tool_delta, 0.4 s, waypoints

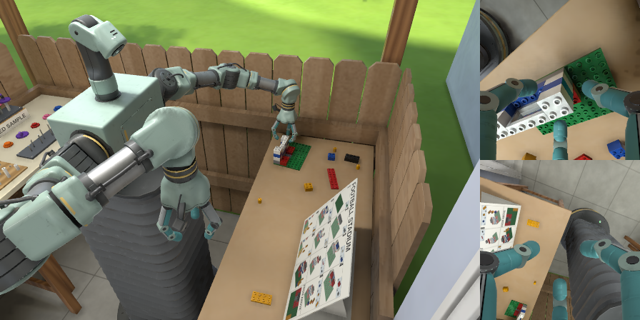R -121 533 435, 0 100 0, -88 0 47, 54, tips 0 -35 147, 30 17 147, -30 17 146. L 172 930 1287, -5 100 -8, 42 9 90, 59, tips 0 37 146, 33 -19 147, -33 -18 146. Base. Camera 1014, -3 64 77, 100 5 0

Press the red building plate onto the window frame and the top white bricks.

R500500500500500500501t500500500i500500500m500500500 L489465444500500507501t500500500i500500499m500499500 B500500500
